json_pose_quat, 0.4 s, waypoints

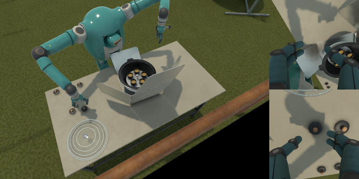R 385 -507 91, 1 1 -100, -41 -91 -1, 62, tips 0 -40 146, 12 39 147, -12 39 147. L 387 312 333, 0 0 -100, 82 -58 -1, 51, tips 0 35 146, 12 -33 147, -12 -34 147. Base. Camera 1067 -485 1185, -41 32 -85, 62 79 0
{"right": {"position": [0.385, -0.507, 0.091], "rotation": [0.006, -0.977, 0.211, -0.004], "gripper": 0.062, "thumb": [0.000, -0.040, 0.146], "index": [0.012, 0.039, 0.147], "middle": [-0.012, 0.039, 0.147]}, "left": {"position": [0.387, 0.312, 0.333], "rotation": [0.003, -0.888, -0.460, 0.001], "gripper": 0.051, "thumb": [0.000, 0.035, 0.146], "index": [0.012, -0.033, 0.147], "middle": [-0.012, -0.034, 0.147]}, "base": [0.000, 0.000, 0.000]}

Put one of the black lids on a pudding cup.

{"right": {"position": [0.385, -0.506, 0.084], "rotation": [0.005, -0.978, 0.210, -0.006], "thumb": [0.000, -0.041, 0.146]}, "left": {"position": [0.386, 0.312, 0.332], "gripper": 0.052, "index": [0.012, -0.034, 0.147]}}
